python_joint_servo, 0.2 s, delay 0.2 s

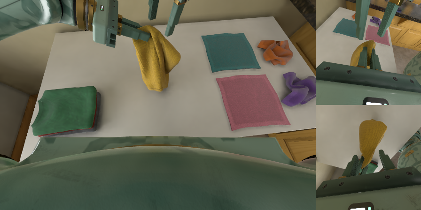R joints 117 21 -87 97 -101 103 95, 450 -7 1088, -3 21 -98, -76 -64 -11, 56. L joints 86 54 -76 122 122 -42 -18, 444 37 1059, 10 -90 -43, -99 -11 1, 8. Torso joints 281. Base. Head 0 69. Camera 146 0 1290, 36 0 -93, 0 -100 0
right.servo_j([2.037, 0.359, -1.517, 1.697, -1.764, 1.798, 1.661])
right.gripper.move(0.056)
left.servo_j([1.506, 0.935, -1.328, 2.128, 2.129, -0.731, -0.311])
left.gripper.move(0.008)
torso.move(0.281)
base.move(0.000, 0.000, 0.000)
head.move(0.002, 1.200)

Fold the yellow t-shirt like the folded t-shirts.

right.servo_j([2.030, 0.470, -1.456, 1.730, -1.723, 1.800, 1.749])
left.servo_j([1.505, 0.936, -1.327, 2.128, 2.130, -0.730, -0.312])
left.gripper.move(0.006)
